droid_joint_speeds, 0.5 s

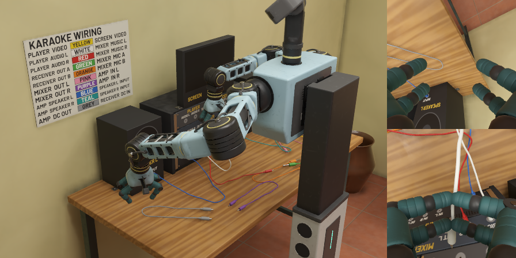R joints 83 26 -93 106 80 -86 12, 412 -36 221, 4 -2 -100, 36 93 0, 0, tips 19 -5 108, 19 7 108, -19 6 108, -19 -7 108. L joints 84 122 -106 120 93 -56 -127, 291 486 191, 26 -16 -95, 51 86 0, 57, tips 19 36 119, 19 -37 119, -19 -37 119, -19 36 119. Torso joints 814. Base. Camera -706 1323 1015, 61 -67 -41, -74 -67 -1

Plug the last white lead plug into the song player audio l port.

[-0.06, -0.21, -0.04, -0.43, -0.06, 0.11, -0.66, 1.00, 0.000, 0.000, 0.000, 0.000, 0.000, 0.000, 0.000, 0.000, 0.000, 0.000, 0.000, 0.000, 0.00, 0.01, 0.00, 0.01, 0.00, 0.00, 0.00, 0.49, 0.000, 0.000, 0.000, 0.000, 0.000, 0.000, 0.000, 0.000, 0.000, 0.000, 0.000, 0.000, 0.000, 0.000, 0.000, 0.000]
